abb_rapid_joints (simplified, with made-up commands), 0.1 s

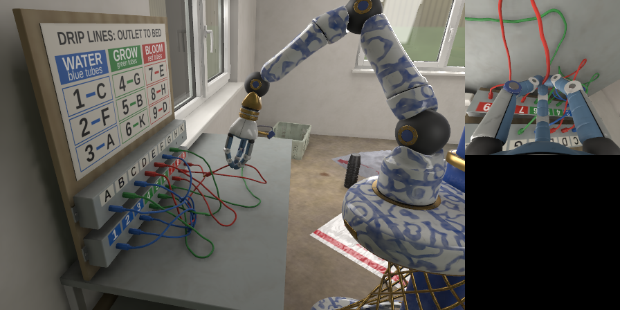R joints 74 35 45 110 -17 36 -86, 469 -246 127, 27 10 -96, 43 88 21, 0, tips 0 -7 147, 7 5 146, -4 3 147. Torso joints 513. Base. Camera 632 582 529, -17 -90 -40, -98 18 0
MoveAbsJ [74.0,34.7,45.4,109.5,-17.4,35.7,-85.7], v10, fine, tool0;
g_MoveTo 0.0;
Set_thumb [0.0,-6.6,147.0];
Set_index [6.6,5.2,146.2];
Set_middle [-4.4,3.4,146.8];
Set_torso [512.8];
Set_base [0.0,0.0,0.0];

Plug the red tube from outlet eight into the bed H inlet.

g_MoveTo 22.0;
Set_thumb [0.0,15.0,134.0];
Set_index [-17.1,-9.7,127.5];
Set_middle [20.1,-11.4,126.7];
Set_base [0.1,0.0,0.0];
